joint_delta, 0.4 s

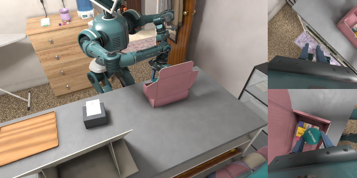R joints 96 22 -92 87 90 -103 156, 486 -110 119, -2 -24 -97, -100 3 1, 54. L joints 87 59 -71 138 80 -98 76, 373 199 161, 37 0 -93, 0 -100 0, 26. Torso joints 364. Base. Camera 895 -859 805, -47 59 -66, 80 60 -3

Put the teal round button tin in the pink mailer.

R485298503195474508418490 L500501500500500501500500 B500500500
